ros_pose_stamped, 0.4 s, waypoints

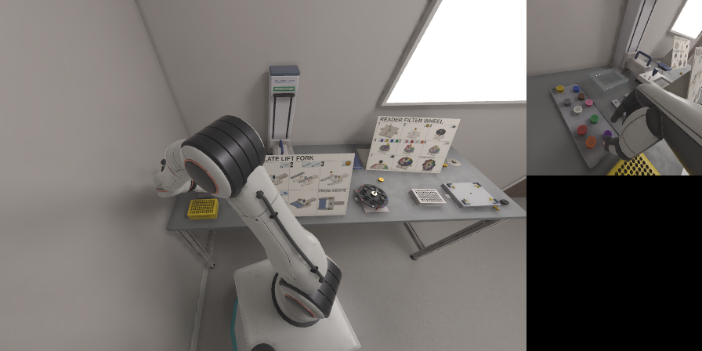R 603 222 70, 32 9 -94, 30 -95 1, 20, tips 21 38 176, 23 96 178, 8 61 105, -14 57 94, -30 56 85. Base. Camera 16 134 766, 62 -20 -76, -31 -95 0
pose: {position: {x: 0.6028, y: 0.2215, z: 0.0703}, orientation: {x: -0.974, y: -0.152, z: -0.167, w: 0.021}}
gripper: {position: 0.0198}
thumb: {thumb_x: 0.0210, thumb_y: 0.0376, thumb_z: 0.1763}
index: {index_x: 0.0229, index_y: 0.0959, index_z: 0.1782}
middle: {middle_x: 0.0080, middle_y: 0.0614, middle_z: 0.1053}
ring: {ring_x: -0.0139, ring_y: 0.0573, ring_z: 0.0938}
little: {little_x: -0.0301, little_y: 0.0556, little_z: 0.0845}
base: {forward: 0.0000, left: 0.0000, turn_left: 0.000}

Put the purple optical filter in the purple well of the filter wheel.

pose: {position: {x: 0.6053, y: 0.2228, z: 0.0503}, orientation: {x: -0.973, y: -0.153, z: -0.171, w: 0.022}}
gripper: {position: 0.0202}
thumb: {thumb_x: 0.0212, thumb_y: 0.0377, thumb_z: 0.1763}
index: {index_x: 0.0226, index_y: 0.0959, index_z: 0.1782}
middle: {middle_x: 0.0085, middle_y: 0.0617, middle_z: 0.1047}
ring: {ring_x: -0.0140, ring_y: 0.0574, ring_z: 0.0939}
little: {little_x: -0.0305, little_y: 0.0555, little_z: 0.0845}
base: {forward: 0.0003, left: 0.0005, turn_left: 0.000}
